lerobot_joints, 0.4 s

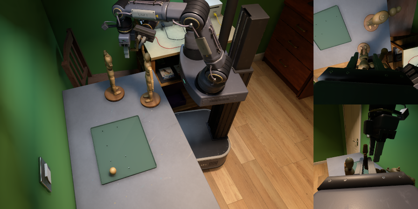R joints -46 27 -45 132 -65 -72 17, 422 14 353, 44 89 -5, 89 -43 17, 12. L joints -29 32 -1 76 -17 82 21, 478 54 348, 0 0 -100, -19 -98 0, 44. Torso joints 583. Base. Camera 481 1011 1088, -10 -63 -77, -99 16 -1
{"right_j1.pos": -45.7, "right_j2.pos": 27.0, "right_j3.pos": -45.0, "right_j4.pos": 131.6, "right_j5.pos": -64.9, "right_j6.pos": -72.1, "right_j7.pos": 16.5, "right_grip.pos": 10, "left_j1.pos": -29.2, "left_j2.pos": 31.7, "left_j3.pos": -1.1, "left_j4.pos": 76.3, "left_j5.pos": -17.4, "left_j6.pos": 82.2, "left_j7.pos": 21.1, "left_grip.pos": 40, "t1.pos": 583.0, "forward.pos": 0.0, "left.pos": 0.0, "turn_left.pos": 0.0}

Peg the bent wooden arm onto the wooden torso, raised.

{"right_j1.pos": -39.5, "right_j2.pos": 35.1, "right_j3.pos": -40.9, "right_j4.pos": 130.3, "right_j5.pos": -63.1, "right_j6.pos": -84.4, "right_j7.pos": 11.7, "right_grip.pos": 0, "left_j1.pos": -31.4, "left_j2.pos": 36.9, "left_j3.pos": 3.0, "left_j4.pos": 70.7, "left_j5.pos": -18.4, "left_j6.pos": 84.5, "left_j7.pos": 10.9, "left_grip.pos": 40, "t1.pos": 581.4, "forward.pos": -0.2, "left.pos": 0.1, "turn_left.pos": 0.0}
